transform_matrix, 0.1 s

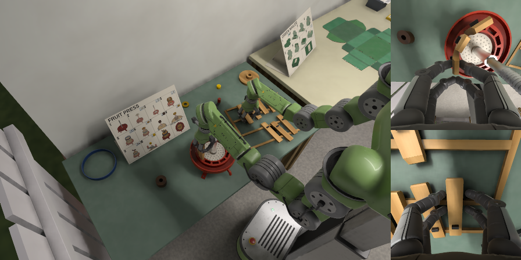R 556 -289 -18, 0 0 -100, 43 90 0, 36, tips 18 -26 147, 18 26 147, -18 26 146, -18 -26 147. L 559 123 173, 1 1 -100, -25 -97 -1, 6, tips 19 11 146, 18 -11 147, -18 -5 145, -18 5 145. Base. Camera 201 627 1220, 35 -43 -83, -77 -63 0
right matrix: -0.903 0.431 -0.002 0.556 0.431 0.903 0.000 -0.289 0.002 -0.001 -1.000 -0.018; gripper: 0.036; thumb: 0.018 -0.026 0.147; index: 0.018 0.026 0.147; middle: -0.018 0.026 0.146; ring: -0.018 -0.026 0.147
left matrix: 0.968 -0.253 0.009 0.559 -0.253 -0.967 0.013 0.123 0.005 -0.014 -1.000 0.173; gripper: 0.006; thumb: 0.019 0.011 0.146; index: 0.018 -0.011 0.147; middle: -0.018 -0.005 0.145; ring: -0.018 0.005 0.145
base: 0.000 0.000 0.000

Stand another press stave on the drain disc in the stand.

right matrix: -0.902 0.431 -0.002 0.556 0.431 0.902 0.001 -0.289 0.002 0.000 -1.000 -0.018; gripper: 0.025; thumb: 0.018 -0.021 0.147; index: 0.018 0.020 0.146; middle: -0.018 0.021 0.146; ring: -0.018 -0.021 0.147
left matrix: 0.968 -0.253 0.009 0.559 -0.253 -0.967 0.012 0.124 0.005 -0.014 -1.000 0.165; gripper: 0.000; thumb: 0.019 0.009 0.145; index: 0.018 -0.008 0.145; middle: -0.018 -0.003 0.143; ring: -0.018 0.002 0.144
